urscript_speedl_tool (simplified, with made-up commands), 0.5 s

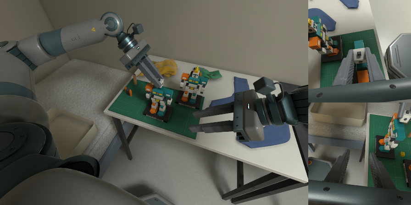R 131 367 247, -69 66 29, 39 0 92, 47. L 22 367 440, 63 73 -27, -39 0 -92, 25. Camera 576, 0 75 66, 100 0 0

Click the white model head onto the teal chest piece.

right: speedl(in_tool([0.000, -0.001, 0.000, 0.00, 0.00, 0.00]), a=5)
right: rq_move(162)
left: speedl(in_tool([-0.034, -0.002, 0.036, 0.01, 0.00, -0.01]), a=5)
left: rq_move(255)
